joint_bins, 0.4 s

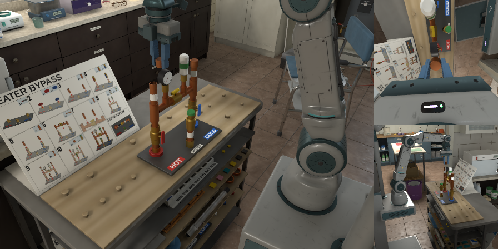R joints -9 13 -5 84 1 83 -78, 529 39 336, 0 0 -100, -99 13 0, 26. Torso joints 429. Base. Camera 55 705 696, 41 -71 -58, -86 -51 2

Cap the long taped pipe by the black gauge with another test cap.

121 133 133 135 128 117 136 1 128 128 128 128
